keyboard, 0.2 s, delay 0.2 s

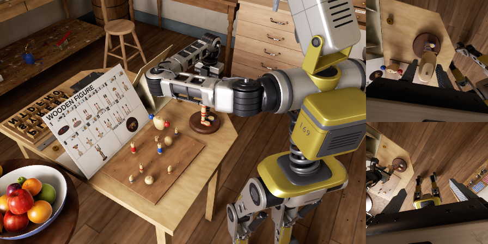R 393 437 1089, 0 100 0, 96 0 27, 110. L 108 767 1044, 0 100 0, 85 0 -53, 46. Base. Camera 983, 0 68 73, 100 0 0

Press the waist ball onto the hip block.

L> a3 r21 s5
